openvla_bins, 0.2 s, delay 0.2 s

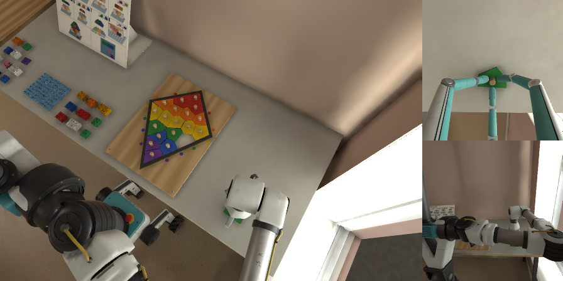R 83 241 889, 2 40 92, 47 81 -36, 21, tips 0 -17 199, 15 9 199, -15 8 199. Base. Camera 941, -1 -40 -92

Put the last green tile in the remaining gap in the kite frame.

128 129 128 128 128 128 0 128 131 128 125 127 128 131 127 128 128 128 128
